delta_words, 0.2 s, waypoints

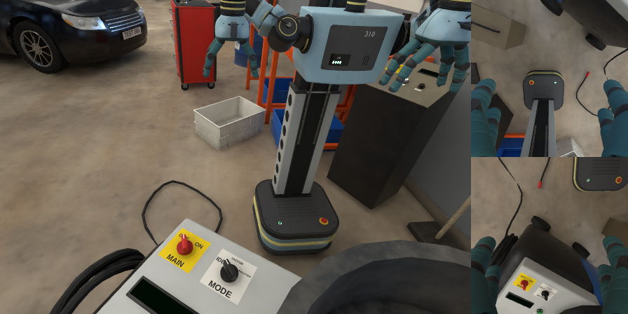R -2 230 696, 0 100 0, 100 0 10, 112, tips 19 -66 131, 19 66 131, -19 66 131, -19 -66 131. L 390 177 518, 0 100 0, -100 0 -10, 112, tips 19 66 131, 19 -66 131, -19 -66 131, -19 66 131. Camera 1339, 3 60 80, 100 -5 0

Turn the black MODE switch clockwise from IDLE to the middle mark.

R left 1 down 30 L down 30 away 1
